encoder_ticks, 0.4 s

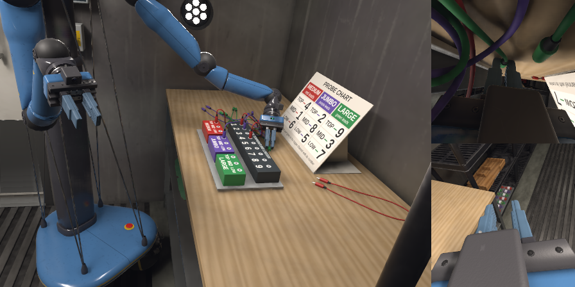R joints 17 0 143 0 -75 0, 524 -353 309, 89 -28 -37, -30 -95 0, 27. L joints 34 41 35 50 -85 77, 635 382 18, 37 -67 -65, 87 49 0, 10. Torso joints 676. Base. Camera 1058 -730 581, -46 77 -44, 83 56 10
2241,2049,3679,2044,1196,2048,27,2432,2519,2449,2614,1082,2921,10,676,0,0,2048

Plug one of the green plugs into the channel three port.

2242,2049,3678,2045,1197,2048,27,2426,2486,2595,2592,1015,2975,0,676,0,0,2048
